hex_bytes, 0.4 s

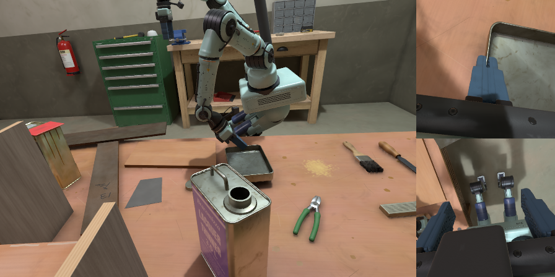R -207 34 1268, 0 100 0, 9 0 100, 94. L 108 459 821, 67 74 4, 4 1 -100, 2. Camera 520, -4 45 89, 100 8 0

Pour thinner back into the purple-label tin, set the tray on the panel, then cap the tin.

800800800800800800000A8C9E367C800800800FF9
